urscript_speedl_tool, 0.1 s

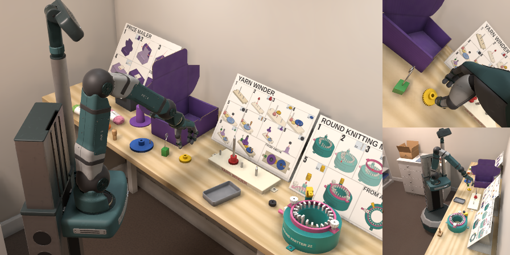R -20 1231 1897, 0 100 0, 70 0 72, 38, tips 15 20 124, 22 73 125, 4 73 125. Base. Camera 1313, 0 52 85, 100 0 0

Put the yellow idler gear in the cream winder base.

speedl(in_tool([0.008, 0.007, 0.138, 0.00, 0.00, 0.00]), a=5)
rq_move(172)
set_thumb([0.000, 0.010, -0.010])
set_index([-0.010, 0.010, 0.000])
set_middle([0.000, 0.030, 0.000])
set_base([0.000, 0.000, 0.00])
